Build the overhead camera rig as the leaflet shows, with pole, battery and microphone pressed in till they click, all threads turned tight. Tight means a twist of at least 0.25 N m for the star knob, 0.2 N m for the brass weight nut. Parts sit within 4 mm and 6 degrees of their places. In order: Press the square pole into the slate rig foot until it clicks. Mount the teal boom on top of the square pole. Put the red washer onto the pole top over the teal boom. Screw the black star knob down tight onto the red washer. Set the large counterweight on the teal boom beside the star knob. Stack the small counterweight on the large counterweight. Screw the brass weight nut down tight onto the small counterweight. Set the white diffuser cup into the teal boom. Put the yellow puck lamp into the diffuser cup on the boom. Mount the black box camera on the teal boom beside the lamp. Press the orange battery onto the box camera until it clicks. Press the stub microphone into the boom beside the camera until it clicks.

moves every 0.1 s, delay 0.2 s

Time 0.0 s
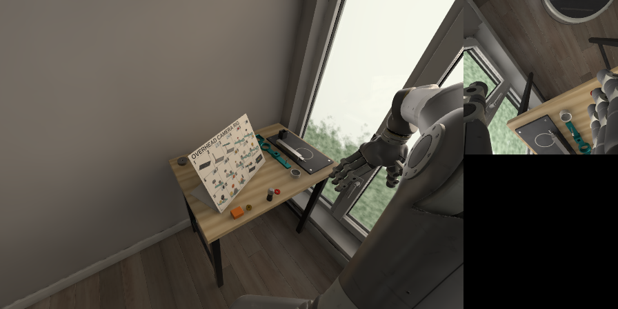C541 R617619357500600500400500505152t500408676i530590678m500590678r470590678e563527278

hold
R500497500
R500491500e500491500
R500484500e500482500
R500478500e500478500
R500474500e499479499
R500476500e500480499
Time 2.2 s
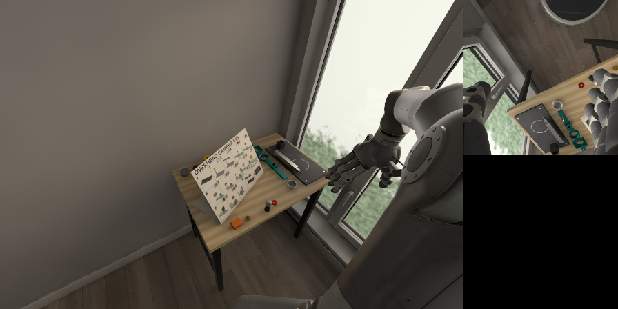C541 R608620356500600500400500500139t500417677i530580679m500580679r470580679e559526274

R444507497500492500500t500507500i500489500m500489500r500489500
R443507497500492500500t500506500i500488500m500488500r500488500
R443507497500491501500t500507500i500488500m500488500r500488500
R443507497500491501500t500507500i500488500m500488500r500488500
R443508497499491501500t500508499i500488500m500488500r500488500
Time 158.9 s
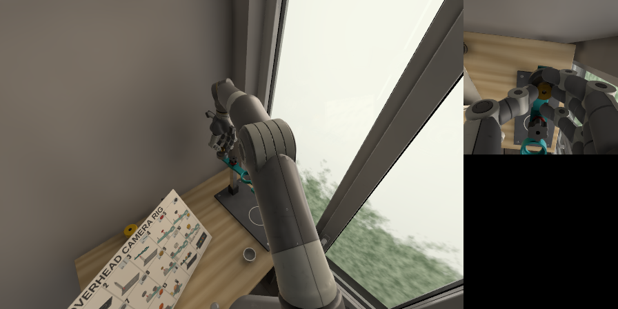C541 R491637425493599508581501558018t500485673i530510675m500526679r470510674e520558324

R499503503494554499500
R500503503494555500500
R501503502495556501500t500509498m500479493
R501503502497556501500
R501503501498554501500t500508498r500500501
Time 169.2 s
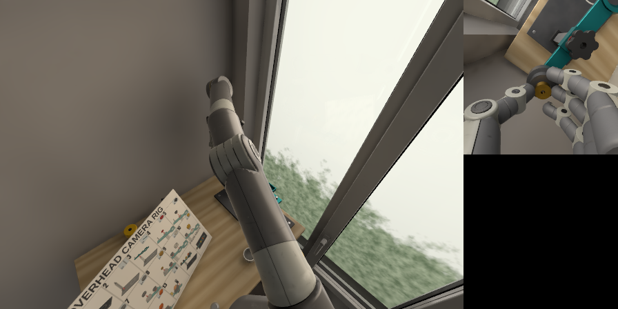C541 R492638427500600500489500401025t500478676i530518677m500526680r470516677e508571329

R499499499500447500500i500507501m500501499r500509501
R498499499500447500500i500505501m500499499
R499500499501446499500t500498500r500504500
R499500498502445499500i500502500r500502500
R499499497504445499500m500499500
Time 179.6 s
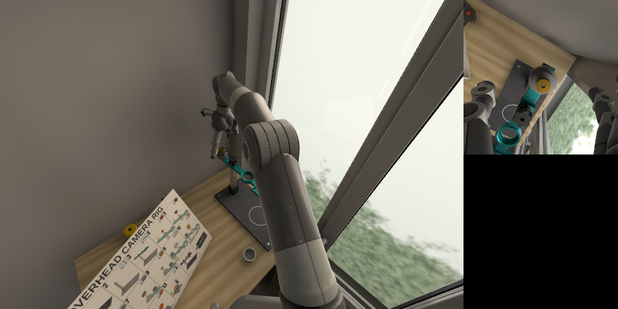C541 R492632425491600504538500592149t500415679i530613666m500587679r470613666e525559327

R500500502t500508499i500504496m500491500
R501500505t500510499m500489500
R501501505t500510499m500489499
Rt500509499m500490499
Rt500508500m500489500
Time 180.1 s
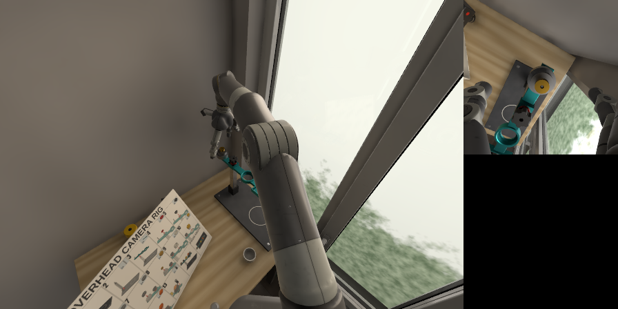C541 R492632426491600504538500592140t500417676i530621660m500580679r470625657e525561328

Rt500507500m500488500
R500501500t500506500m500488500
Rt500506500m500488500
Rt500507500m500488500
Rt500508499m500488500
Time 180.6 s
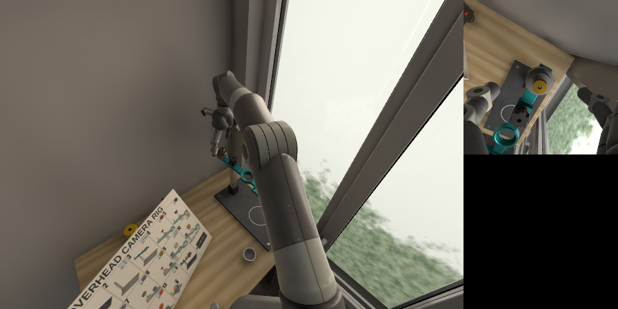C541 R492632426491600504538500592115t500427676i530620661m500565678r470625657e525561329

R501501500t500509499m500488499
Rt500509500m500488494
R500501500t500509500m500488489
Rt500510500m500487484
Rt500510500m500489488
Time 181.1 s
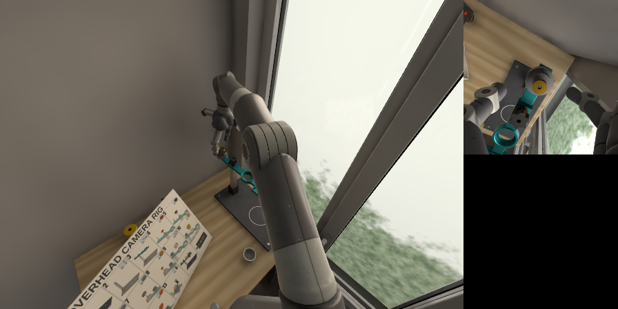C541 R492632426491600504538500592086t500437676i530620661m500547676r470625657e525561329

Rt500510499m500489493
R500503500t500512492m500492498
R500506500t500512488m500496499
R500509500t500512484m500497499
R501510500t500512488
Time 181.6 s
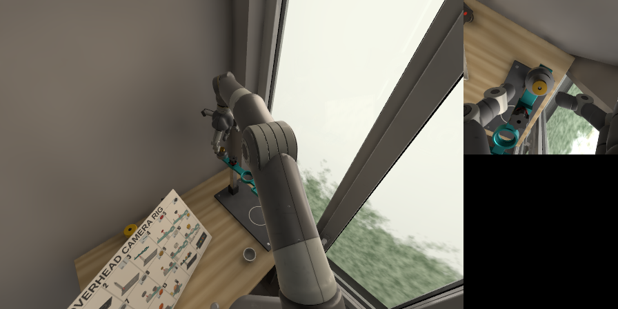C541 R492633426491600504538500592051t500454672i530620661m500528661r470625657e525561329

R501512499t500509493m500499500
R500514500t500507497
R500513500t500502502m500499500
R500511500t500501502i500503497m500487494r500498502
R500506500t500502500m500499500r500500499
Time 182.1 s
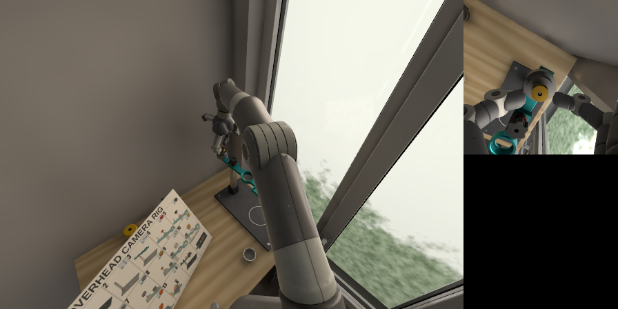C541 R492640426491600504538500592034t500469657i530620661m500526660r470625657e525561329

Ri500503497m500502501
Ri500506494m500507503r500501499
Rm500504501r500505496
Rt500502500m500499500r500504496
Rt500506500m500495500
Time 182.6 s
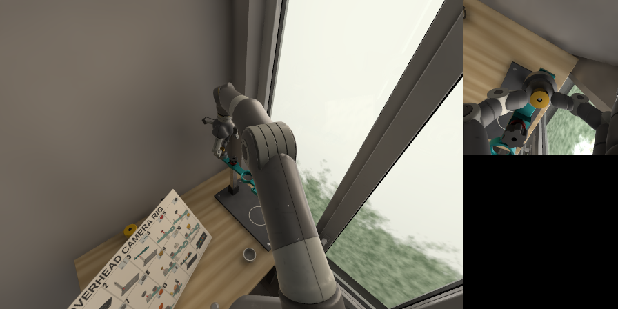C541 R492642426491600504538500592031t500471658i530618663m500525660r470621660e525562329

R501499500499499500500
Rm500495500
R501500501t500498500m500495500
Rt500499499m500498499
Rt500510495i500503497m500483491r500496504
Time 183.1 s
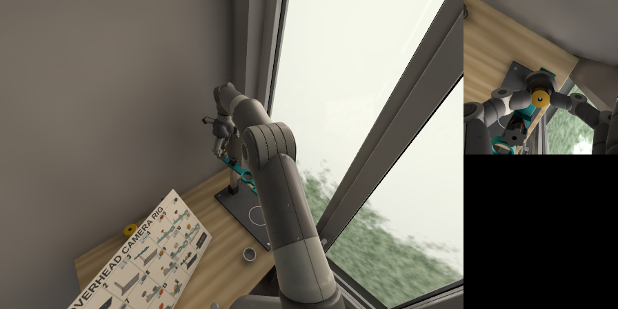C541 R492642426491600503537501593022t500475658i530619662m500521660r470625657e525562330

Rt500520488i500500499m500471480r500494505
Rt500525485i500496503m500465474r500493506
Ri500495504r500492506
Rt500525486i500496503m500464474r500492506
Ri500498502r500492506
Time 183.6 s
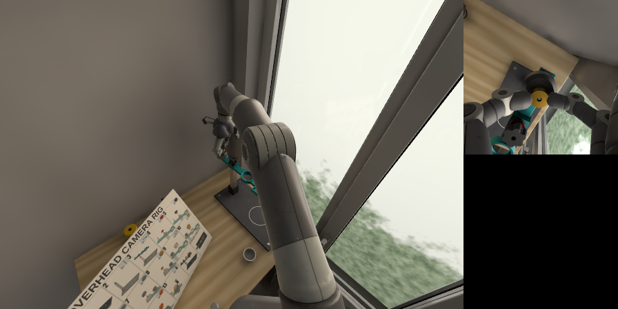C541 R492642427491600503537500593018t500477656i530613667m500518659r470619662e525562330

Ri500498501m500463473r500492505
R501500501500504500500i500498501r500492505
R501500500501514501500r500492505
R501500500501523501500r500492505
R501500500500527501500i500503498m500463472r500492505
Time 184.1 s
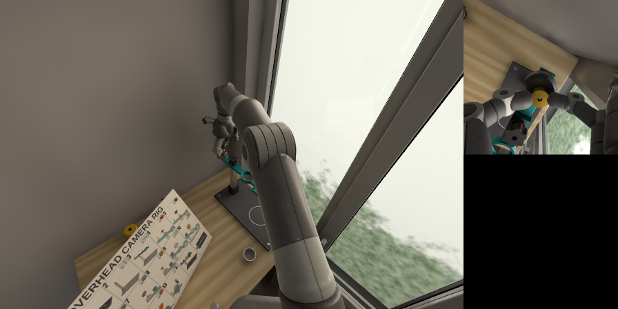C541 R492642427491600504542500591018t500477657i530605672m500519659r470607670e524561329

R501500500500528501500
R501500500500528500500
R501500500500527500500
R501500500499527500500
R501500500498528499500
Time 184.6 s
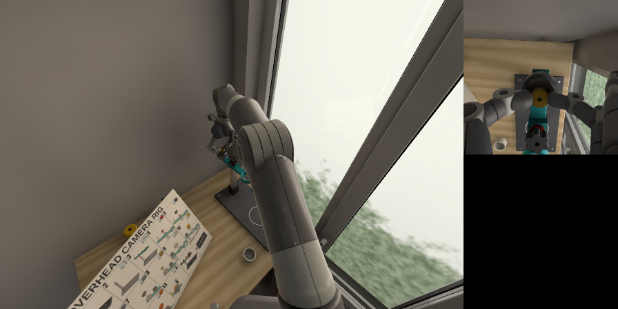C541 R493642427494599509581500559018t500477657i530604673m500519660r470598675e521559325

R501501500497528499500
R501501499498526499500
R501500500498519500500
R501500500499512500500
R501500500499510499500
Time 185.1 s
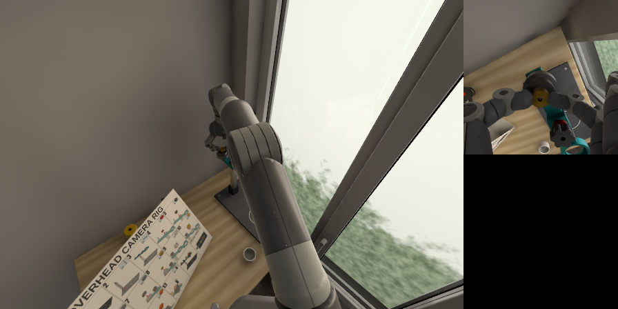C541 R493642426499600508599500514018t500478657i530604673m500519660r470598675e516561326

R500500500500497500500
hold
hold
hold
hold
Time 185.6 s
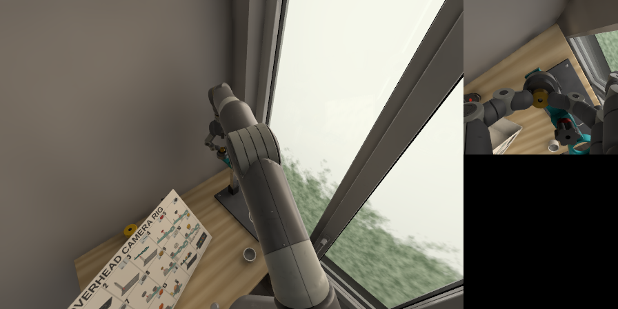C541 R492642427498600507599502511018t500478657i530604673m500519660r470598675e516562326

R501500499t500513494i500502499m500478488
Rt500501500i500501500m500499500
Rt500498500m500501500
R500500499t500497500m500502500
R500494499t500497499m500502499
R500486499t500492501i500506496m500508500r500508496
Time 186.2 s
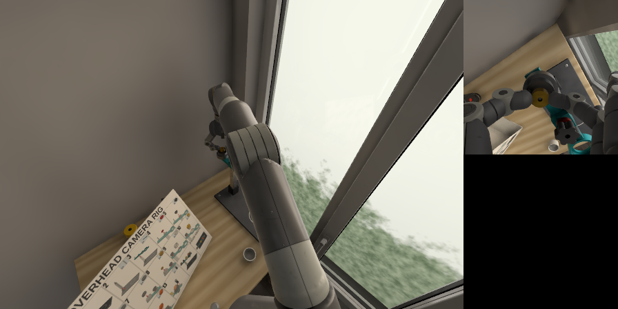C541 R493642426498600507599501511022t500476657i530604673m500521661r470598675e516562326

R500482499t500493500i500508495m500508499r500515491
R500484500t500496501i500514490m500506500r500519487
R500491500i500510492r500515489
R500497500i500513489r500512491
Ri500509493r500508493
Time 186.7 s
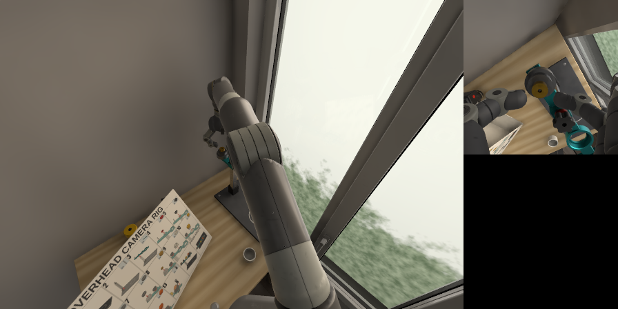C541 R493635426498600507599501511036t500469657i530613667m500528660r470613666e516560325

Ri500508493r500505495
hold
Rt500493508m500507507
Rt500476518m500526517
Rt500453520m500548519r500501500
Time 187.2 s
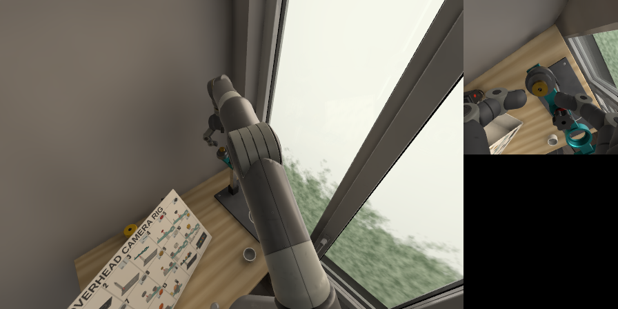C541 R493635426498600507599501511036t500469658i530624658m500528660r470623658e516561325

Rt500452512m500552510r500501500
Rt500460502
Rt500477497m500518498
hold
hold
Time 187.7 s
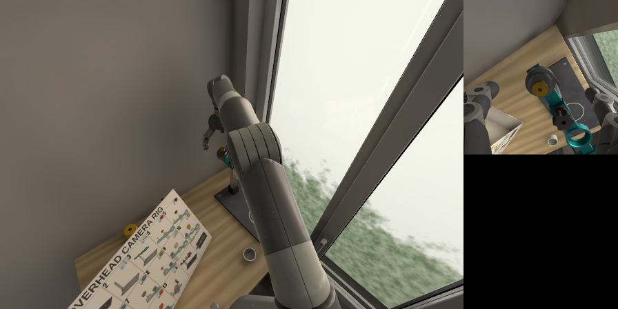C541 R493635426498600507599501511149t500414678i530624657m500587679r470625657e516561325

R501493493500496500500t500503499m500495500
R502486484500491500500t500512500m500488500
R505484470500483500500m500489500
R508487457499476500500t500510499m500490499
R509492449499472499500t500508499m500489499
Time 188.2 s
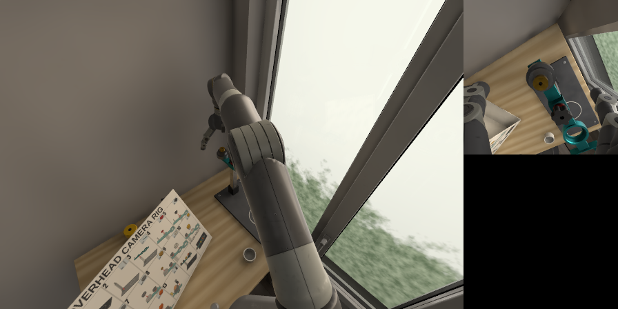C541 R493631421498600507598501521144t500415677i530624657m500582679r470625657e519553319

R509496447499470499500t500507500m500489500
R508500447498469499500t500506500m500488500
R509503447498470499500t500507500m500487500
R510506448498470498500t500507500m500488500
R509509449498470498500t500508499m500488500
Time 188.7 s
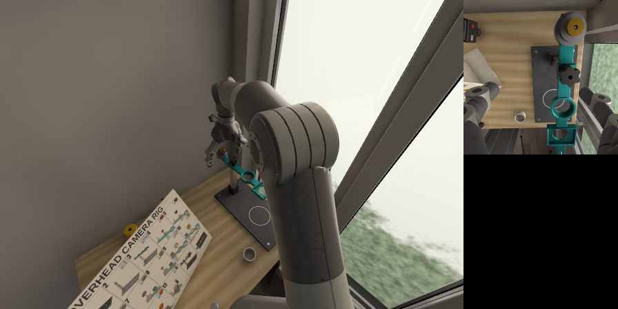C541 R498629393496600504572500570116t500426676i530624657m500566678r470625657e529534296

R508512450498470498500t500508499m500488500
R509515451499469499500t500509500m500488500
R511519453499470499500t500509500m500489500
R512523454499470498500t500510500m500495500
R514529455499470498500t500510500m500496500
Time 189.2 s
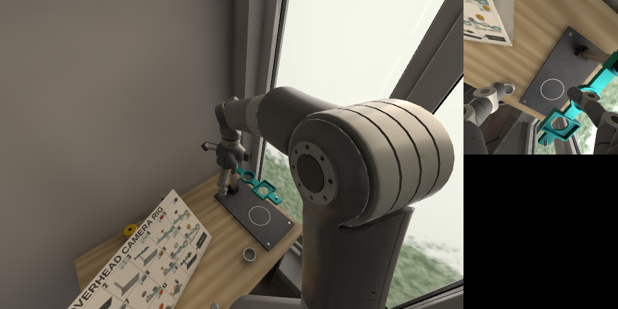C541 R503634368497600501526499597090t500436676i530624657m500549678r470625657e536528281

R516533456499470499500t500510500
R519538460499472499500t500510500
R521542464500474499500t500504500i500499501m500492499r500499500
R521545468500476499500t500517497i500496504m500472493r500497503
R521547472500478499500t500505500i500501500m500501500r500500499
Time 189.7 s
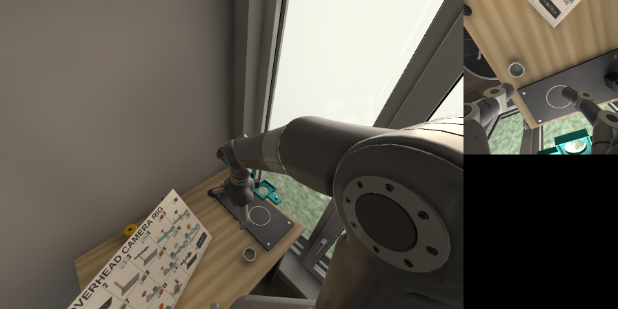C541 R513654342499600500464500593069t500450676i530624657m500542678r470625657e542525268

R519548478500482499500t500503500i500501499
R516546484500487499500
R510538490500492500500r500505496
R504526495r500505496
R502513498
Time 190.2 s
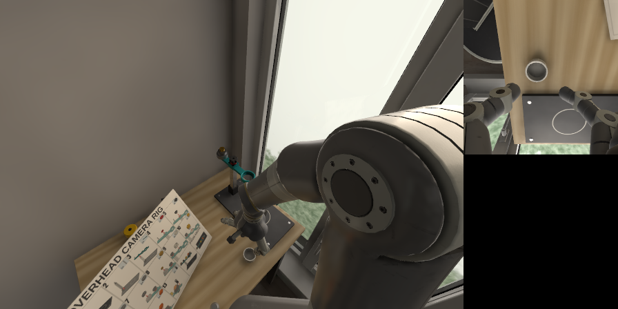C541 R523680329501600500434501575061t500457676i530624657m500541678r470620661e539527281

R501503500501500500500
R500500500
hold
R500501500
R500509500
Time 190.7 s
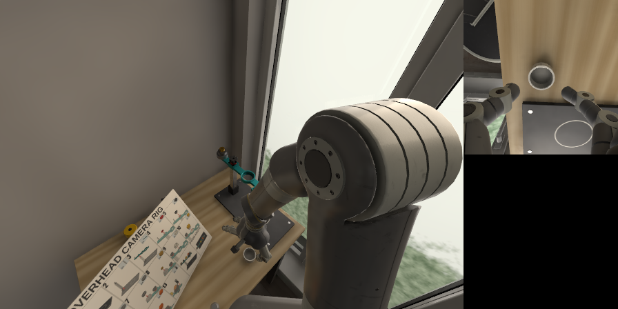C541 R524685328500600500433500574062t500456676i530625657m500542678r470625657e538528284

R499517500
R498521501499500500500
R499521500
R500518500
R500513500
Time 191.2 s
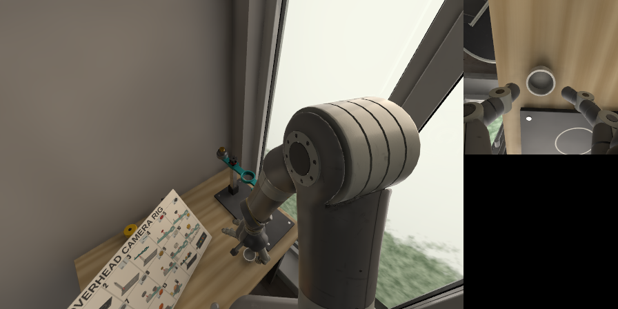C541 R523692328500600499433501574062t500456676i530625657m500542678r470625657e534533294

R500506500
hold
hold
hold
R500500500t500504500m500496500
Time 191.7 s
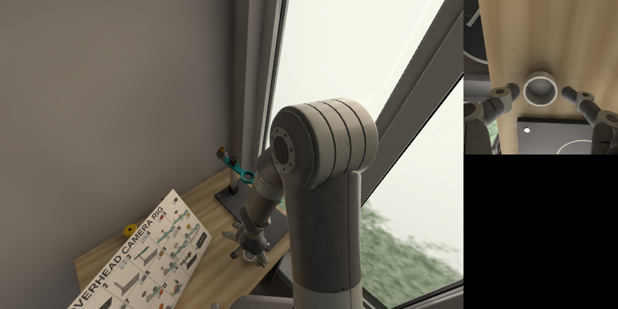C541 R523697329500600500433501574062t500456676i530625657m500542678r470625657e533535298

Rt500505500m500495500
hold
Rt500505500m500495500
Rt500505500m500495500
Rt500505500m500495500
Rt500501500m500499500
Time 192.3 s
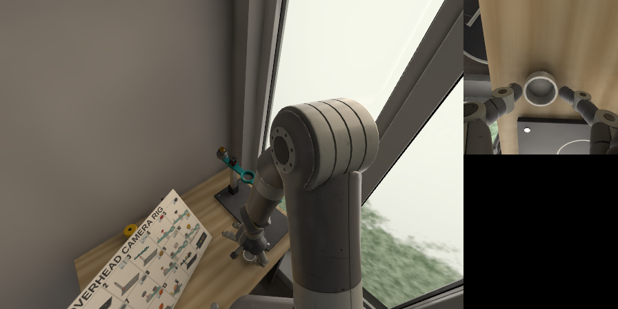C541 R523697328500600500433500574053t500461676i530625657m500537678r470625657e533534298

Rt500502499i500499501m500495499r500499501
Rt500505499i500495505m500491498r500496504
Rt500508498i500493506m500487497r500492507
Ri500493506m500489497r500492507
Rt500509498i500492506m500488497r500492507
R500499500i500492506r500491507
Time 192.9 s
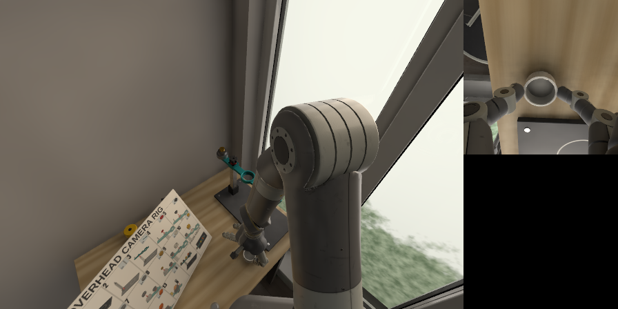C541 R523697328500600500433500574047t500463676i530618662m500534678r470619662e533534298

R500495500i500492506
R500489500i500492505r500495503
R500483501500499500500i500492505
R500476502500498500500i500493504
R499466507500496500500i500492504
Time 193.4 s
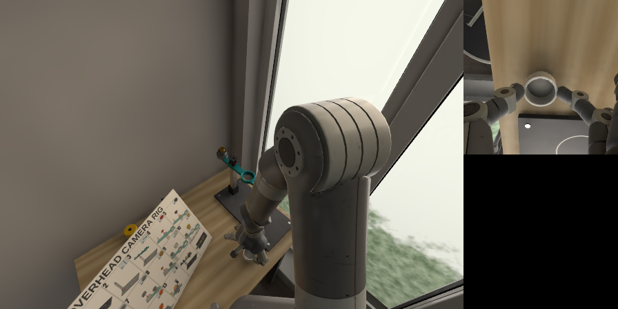C541 R523692329500600500433500574047t500463676i530607670m500534678r470605672e535532293

R498456511500493500500
R497451517500489500500i500494503
R495450522500485500500i500494503
R495451527499481499500
R495452530499479499500
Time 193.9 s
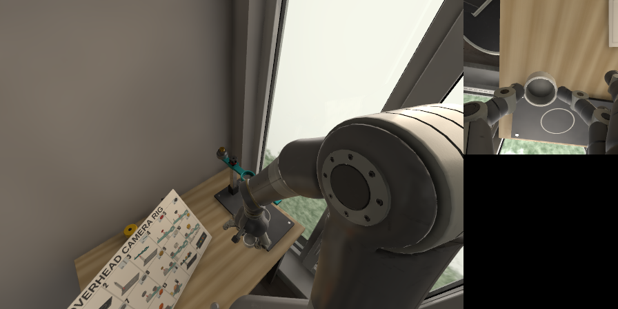C541 R522669336500600501421499561047t500463676i530598675m500534678r470602674e542525273

R495455534499477500500
R496457537500476500500
R497460540500474500500
R499463542499473500500
R501469546500472499500
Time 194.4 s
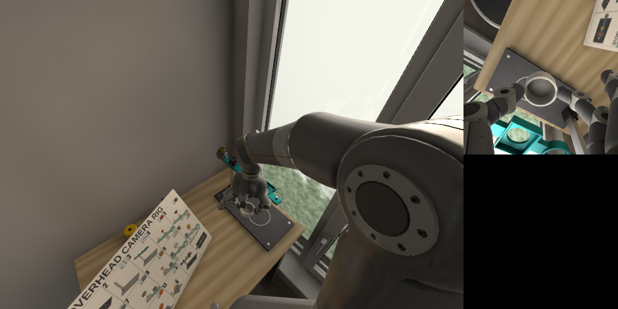C541 R519646352500600500404500526047t500463676i530595676m500534678r470602674e543525271

R502474549500471499500
R504481550500471500500
R506489550500471500500e494513538
R507504545500475500500
R505517537501480500500
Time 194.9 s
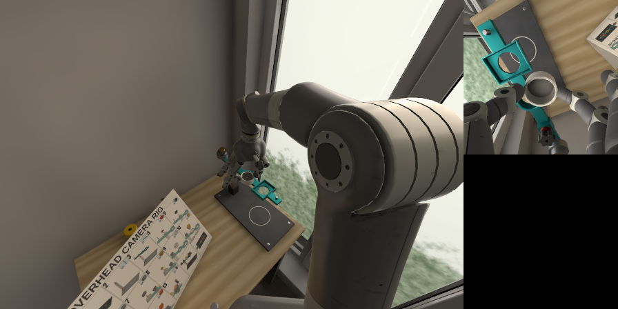C541 R521631381501600499406500467047t500463676i530595676m500534678r470602674e540530290

R504523522501488500500
R503521509501495500500
R501512501
R500504500
hold
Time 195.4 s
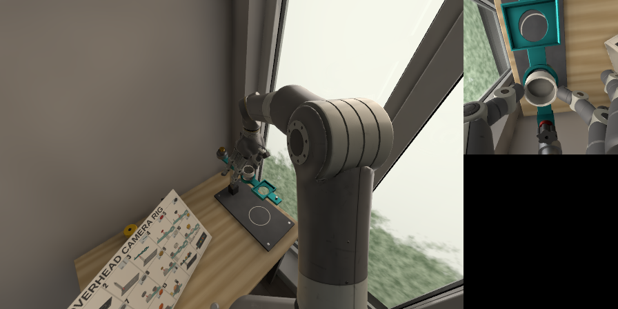C541 R522640391501600500414500448047t500463676i530595677m500534678r470602674e540535301

hold
R500501500
R500503500501500500500
R500505500
R499505500
R500505500
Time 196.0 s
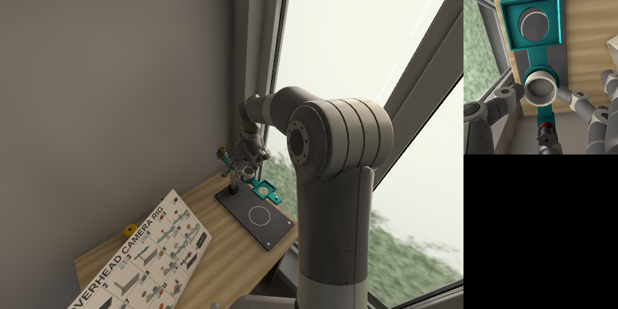C541 R522641392501600501414501448047t500463676i530595676m500534678r470602674e540535301

R500505500
R500505500
R500505499
R500506500
R500507501
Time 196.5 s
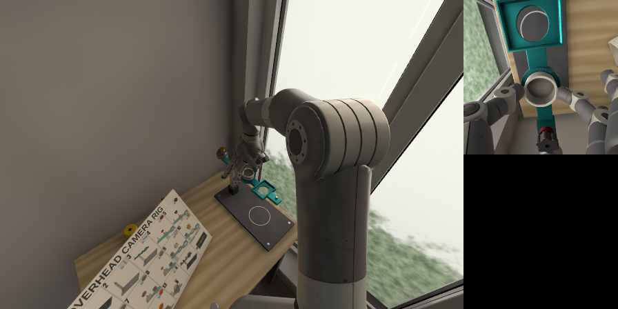C541 R522644392501600501414501448047t500464675i530595677m500534678r470602674e539536302

R500505501
R500502500
hold
hold
Rt500504499m500494499r500503498
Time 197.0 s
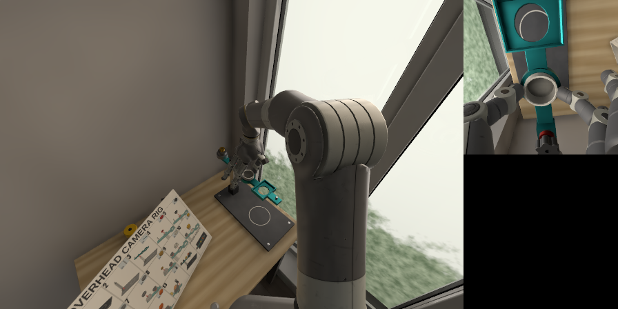C541 R522646392500600501414501448047t500464675i530595677m500533677r470602674e539536303

R500499500t500501500m500499500r500501500
R499491500t500498500m500501500
R495481499t500497500m500503500r500501499
R484471498t500496500m500503500
R470467497t500492500i500509496m500508500r500507496
R456473496i500517491r500515490
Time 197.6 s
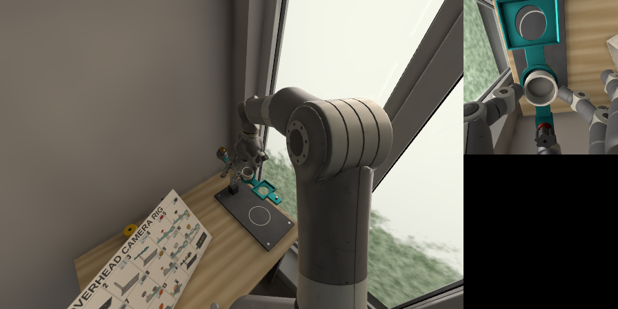C541 R519638391500600501414501448052t500461676i530595677m500536678r470602674e539535300

R448482495t500495500i500517490
R444491494i500514490r500510493
R442496493i500512491r500508493
R442500492i500512491r500507494
R442504491i500509493r500505496
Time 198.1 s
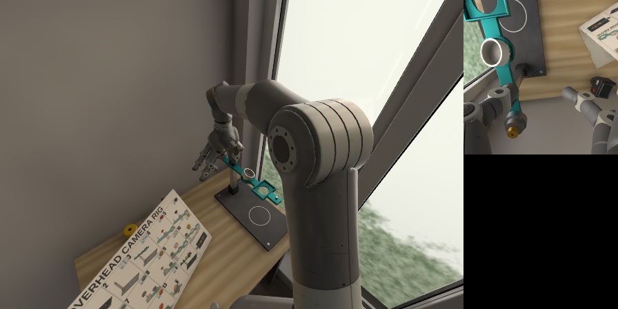C541 R491629388501600501414501449065t500455675i530615664m500543678r470617664e531536300

R443508489500499501500r500504497
R444510487500498501500r500505496
R446513485500498501500i500502498r500504496e474511505
R447516484500498500500
R448519482500497500500
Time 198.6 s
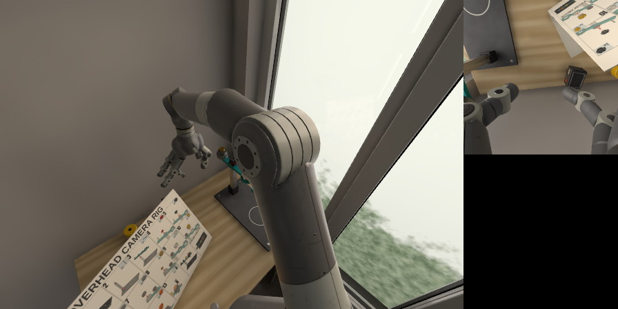C541 R462633382501600500415501447065t500455675i530623659m500543678r470622660e521541304

R450521480500497501500
R453523477500497501500
R454525476501496501500
R455527475501496501500
R456528473500496501500
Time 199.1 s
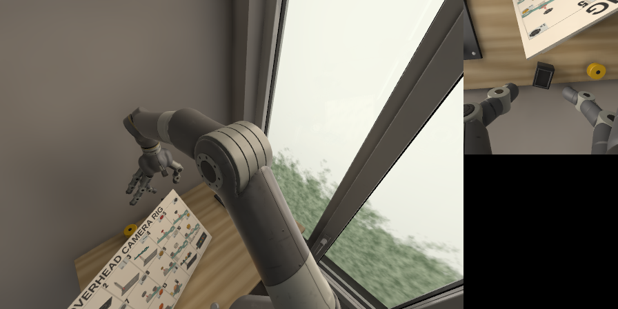C541 R432646369501600500419501442065t500455675i530623659m500543678r470624657e503550306

R457529474500496501500
R458531476500496501500
R458533478500496501500
R459534481500496500500
R463536485500497500500
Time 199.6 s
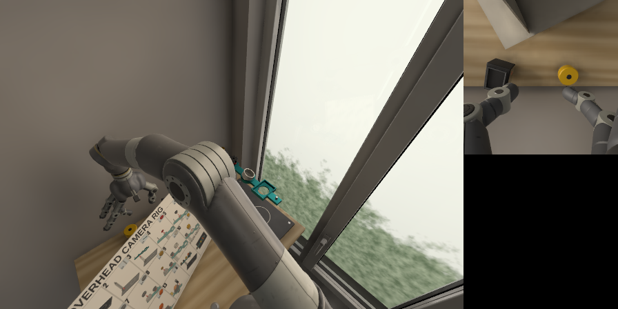C541 R408663355501600500423501436065t500455675i530623659m500543678r470624657e488563306

R469537488500497501500
R481531493
R492523498
R498512500
hold
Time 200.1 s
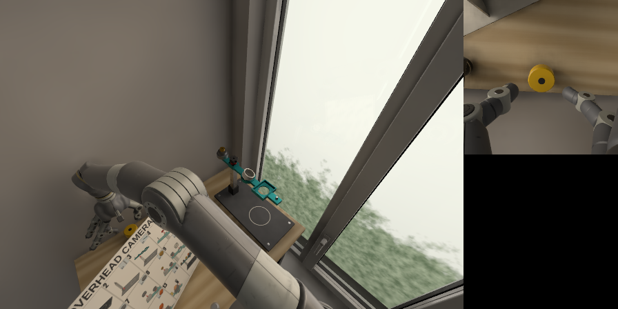C541 R395680349501600500426501433065t500455675i530623659m500543678r470624657e477578307

hold
hold
hold
hold
R500508501
R500517501
